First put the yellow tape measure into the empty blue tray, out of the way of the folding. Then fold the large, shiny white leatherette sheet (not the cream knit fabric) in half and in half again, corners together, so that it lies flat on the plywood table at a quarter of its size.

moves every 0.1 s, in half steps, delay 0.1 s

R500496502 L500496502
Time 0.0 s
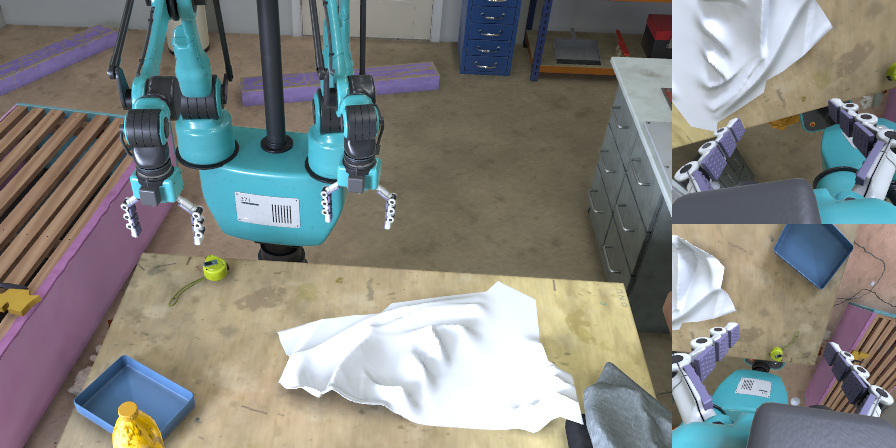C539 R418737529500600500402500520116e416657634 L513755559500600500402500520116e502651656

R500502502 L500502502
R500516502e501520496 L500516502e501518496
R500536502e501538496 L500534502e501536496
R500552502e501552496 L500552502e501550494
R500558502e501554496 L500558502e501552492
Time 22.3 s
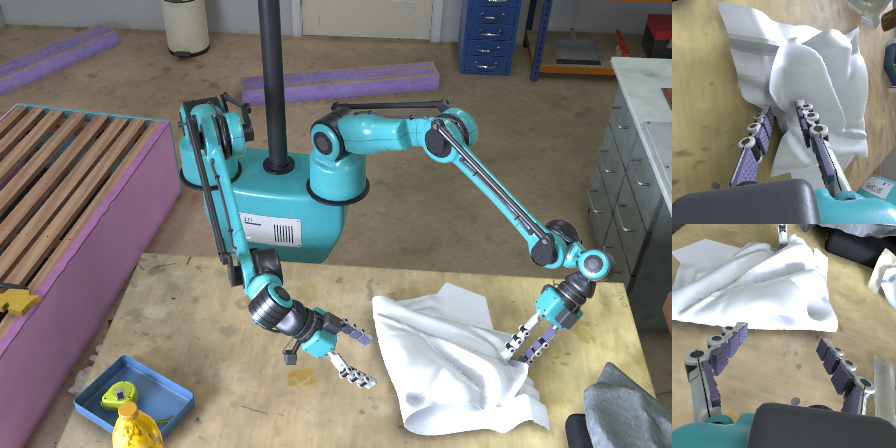C539 R516795497574567502503500400100e439719592 L597808510440573468423436498035e563722597

R520496500500502500500 L513476506500500500506
R541496499 L526458511498502498500
R555498500 L532444516497508495514
R557502500498502500500 L524434527496520489500
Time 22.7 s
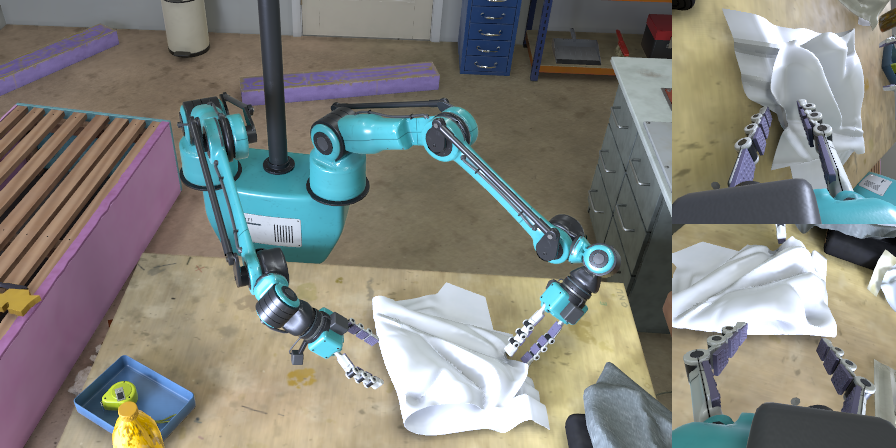C539 R521795497574567502502500400100e440720592 L600804511440573468423436499044e564722597

R553508501 L505432538495534483508
R536512500 L479436549492550474500
R522516502500502500500 L457442557490560468505
R512518502 L442448563488568463500
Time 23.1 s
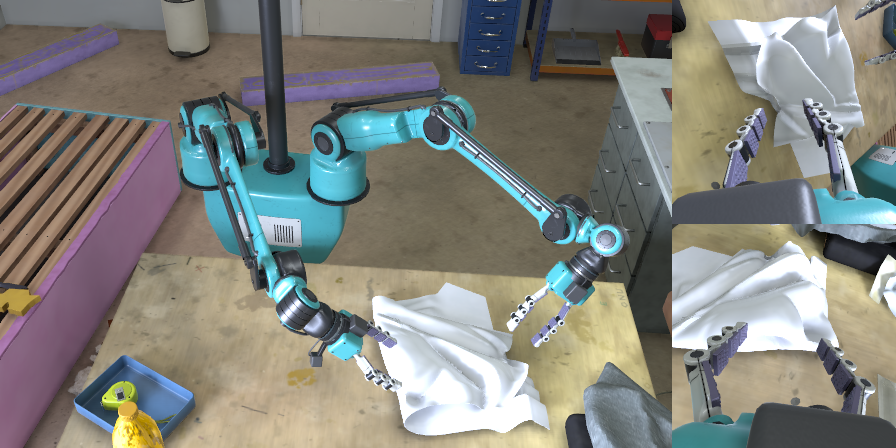C539 R530797496574567501501500400100e445725592 L601793517443579478418446519060e562716599

R508520503 L435454568489570461504
R506522503 L428464572491570462500
R504526503 L421474575490566464504
R502530502 L414486580492562466500
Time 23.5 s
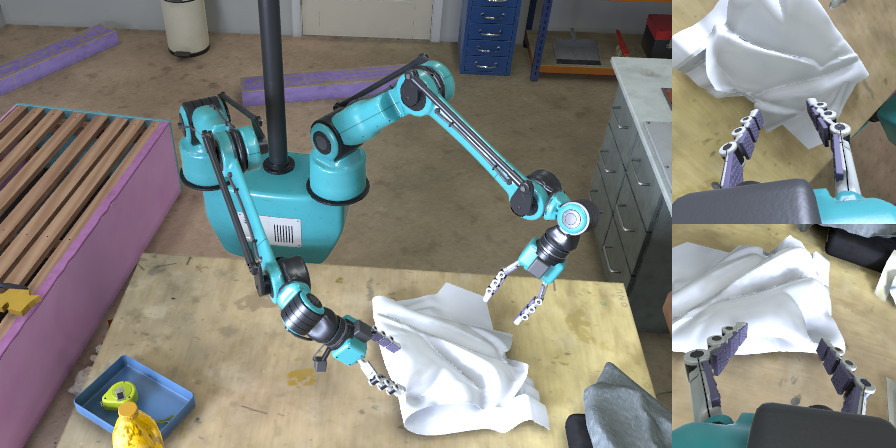C539 R531802497574567501501500400100e446728591 L589786529457590493423467555069e549697605

R500530502 L410494583492560468503
R500530502 L407498585494558468500
R500532502 L406500585494558468504
R498532502 L405500587493558470500
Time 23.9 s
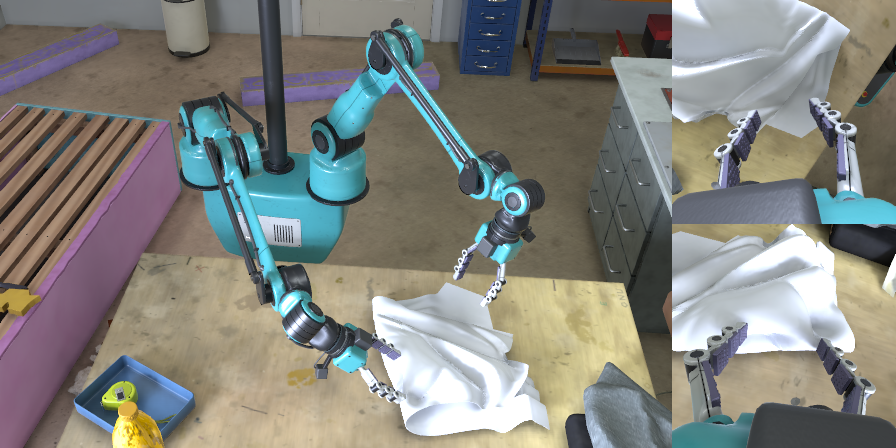C539 R532808496574567501501500400100e447731590 L574786543475597501444485581077e533681615

R498532502 L407500585491556470500
R498530502 L415500578493552472500
R499526504 L424500570494544477500
R500518502 L442500553495534483500
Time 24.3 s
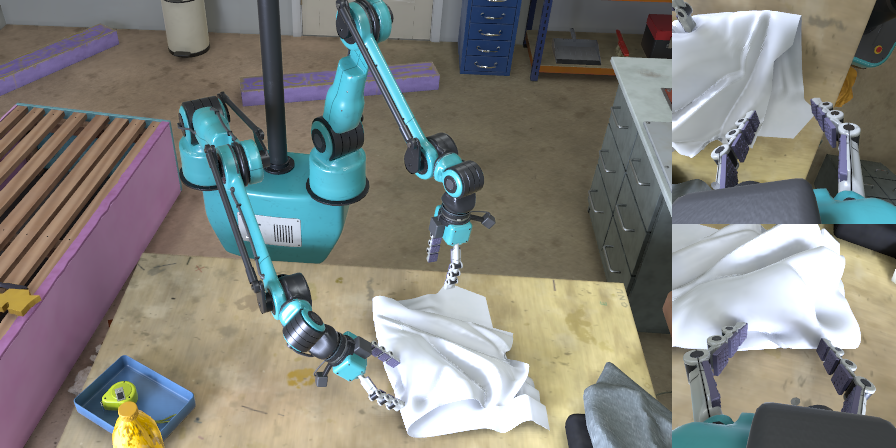C539 R532813496574567501501500400100e447735589 L560786555491600501469496595078e516672630

R500512502 L461500536498524489500
L478498518499512494500
hold
hold
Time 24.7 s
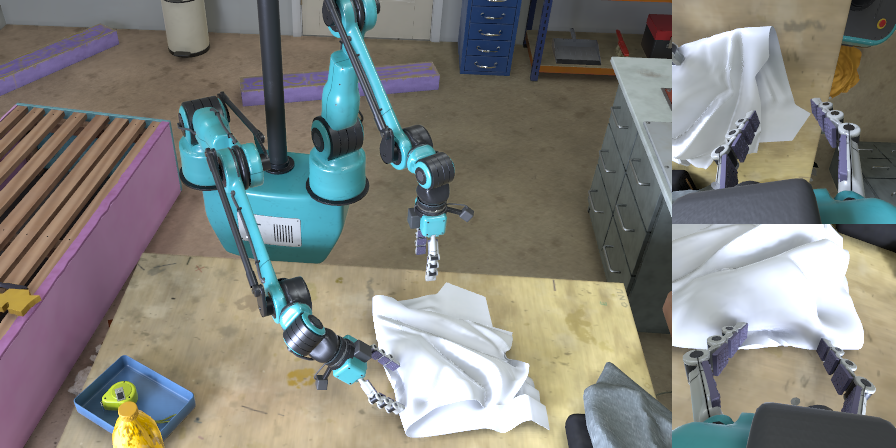C539 R532816497574567501501500400101e447737588 L552787563500600500485500599078e509669639

hold
L500506502
L500516500
L499536496
L499554494
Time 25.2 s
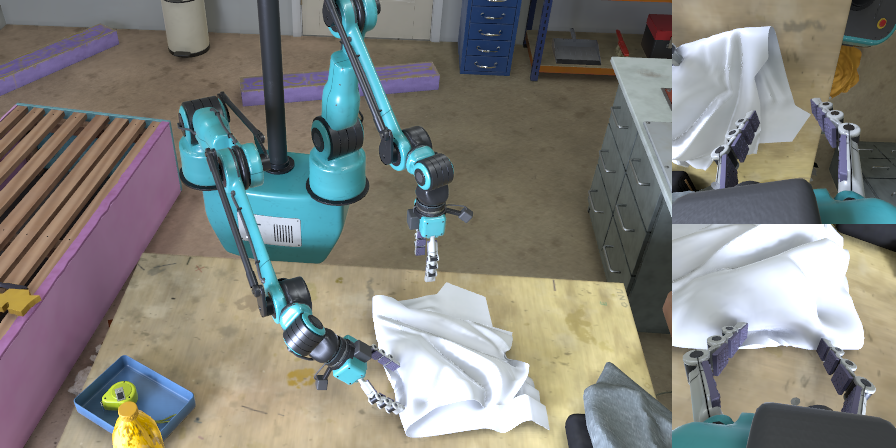C539 R532816497574567501501500400100e447737588 L552788563500600500485500599078e510669638

L499570492
L501578494
L500578498
L498574500
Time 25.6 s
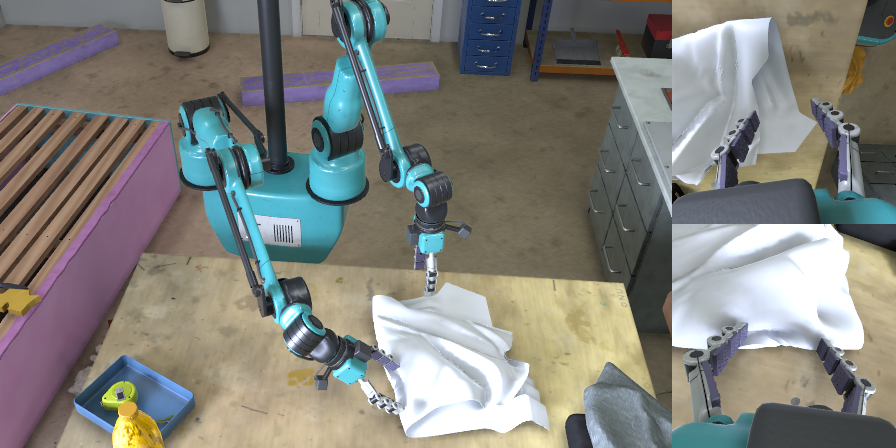C539 R532816497574567501500500400100e447737588 L552800561500600500485500599078e515672628

L498566502
L498558502
L500542502
L500526500500500500480
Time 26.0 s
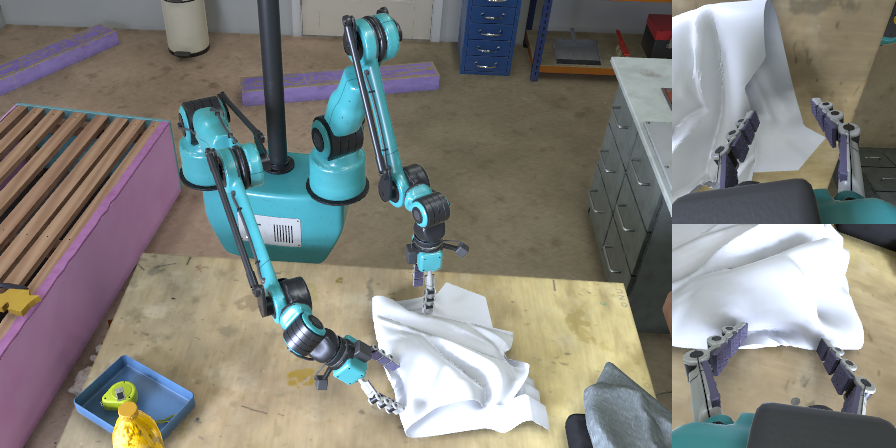C539 R532816497574567501501500400100e447737588 L552813561500600500485500599078e521677618

L501508492
L501498484500500500461
L502494478
L502500476502500500490
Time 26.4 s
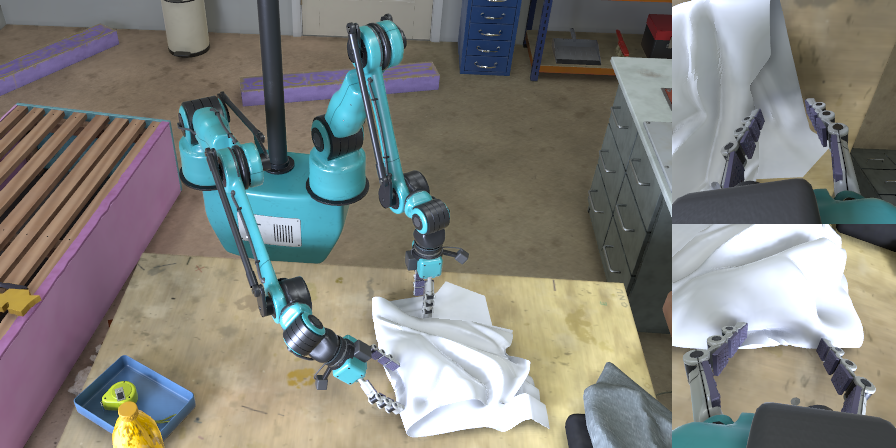C539 R532816497574567501501500400100e447737588 L552815559500600499485501599053e522678615

L505502472502502500490
L505500472502500500490
L505502472500500500490
L503504472500500500490
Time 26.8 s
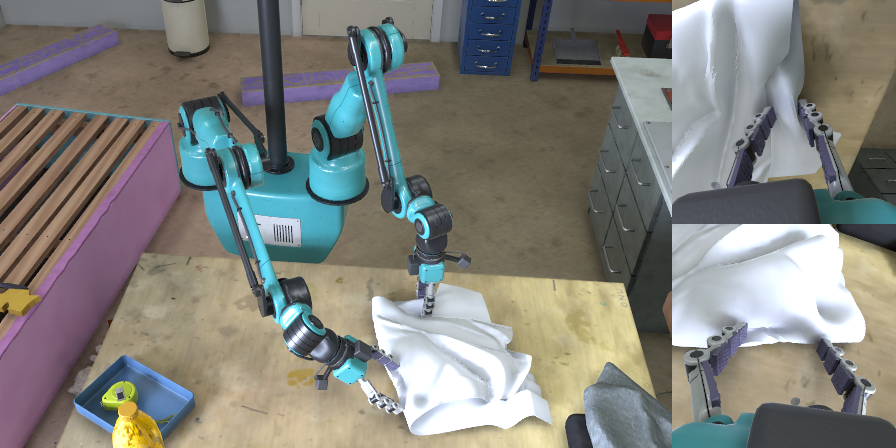C539 R532816497574567501501500400100e447737588 L553815555500600500485500599039e523680613

L502504480498500500490
L501504486498500500490
L501504492496500499490
hold
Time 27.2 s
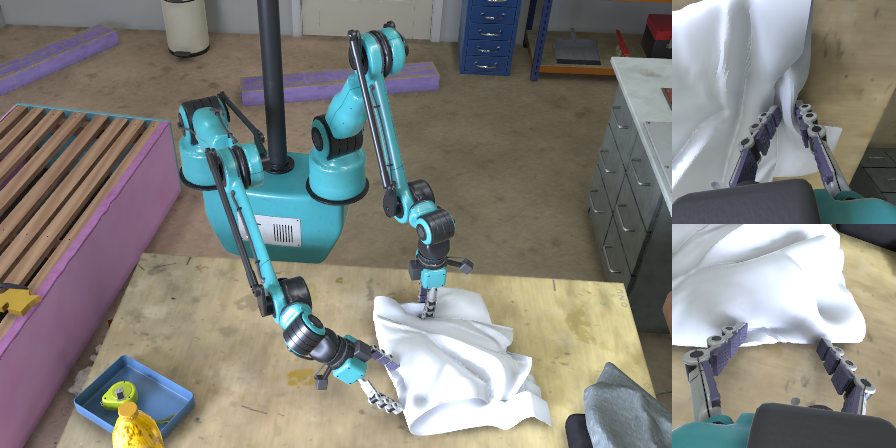C539 R532816497574567500501500400100e447737588 L553815552500600501485499599031e523681611

L501504496496500499490
L500504498498500500490
L498504498498500500490
L498504498496500499490
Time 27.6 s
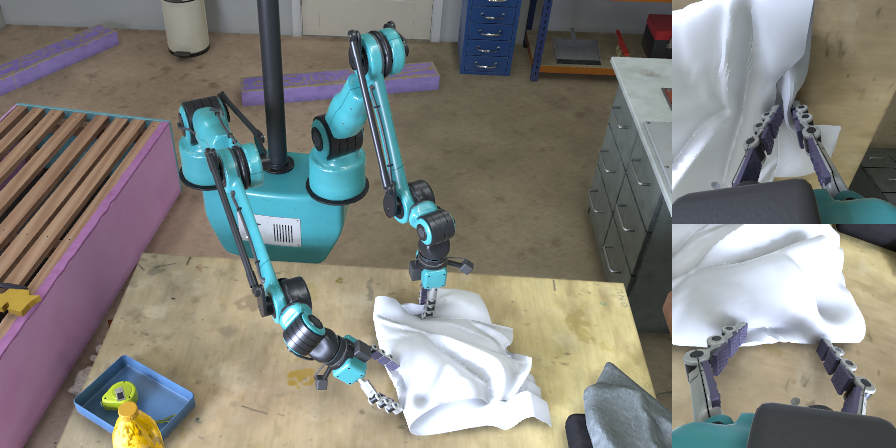C539 R532816497574567501501500400100e447738588 L553815552500600501485499599023e523681610

L498504500498500500492
L498504500498500500492
hold
hold
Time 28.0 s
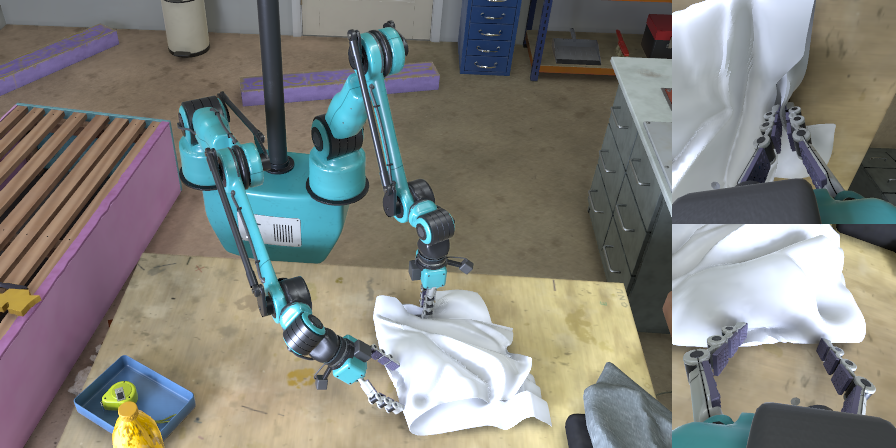C539 R532816497574567500501500400100e447737588 L553815551500600500485500599006e523681611

hold
R498498510 L499502508
R496500522 L496498520
R493500539 L493488537
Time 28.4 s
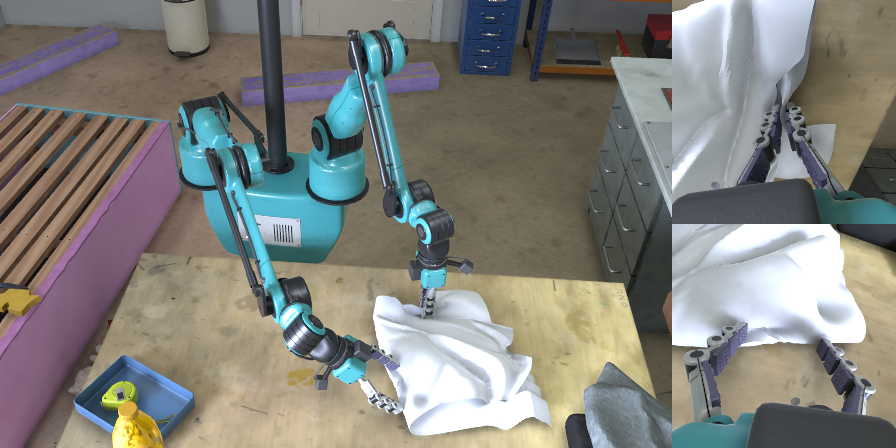C539 R532816497574567500501500400100e447737589 L553815552500600500485500599007e523680611

R492498555 L491474551
R491498559 L492450545
R492498554 L495428528500500500495
R494500535 L502410490
